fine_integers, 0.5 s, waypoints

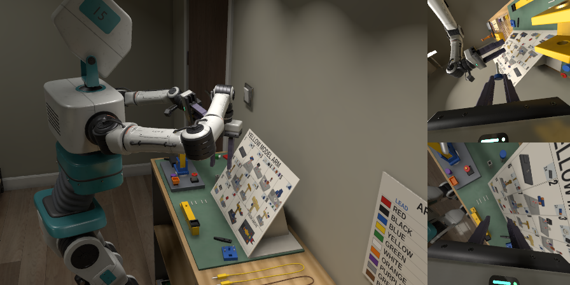R 422 -297 1006, 0 0 -100, 65 -76 0, 50. L 490 -111 1090, 6 -99 -13, 30 14 -94, 25. Base. Camera -354 -1464 1706, 49 77 -40, 85 -53 3
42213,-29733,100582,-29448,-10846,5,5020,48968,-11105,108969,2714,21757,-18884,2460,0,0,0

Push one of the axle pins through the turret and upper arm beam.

42221,-29735,100604,-29455,-10849,2,5020,45641,-8482,112442,-4207,22214,-23143,1376,-1,-5,-1
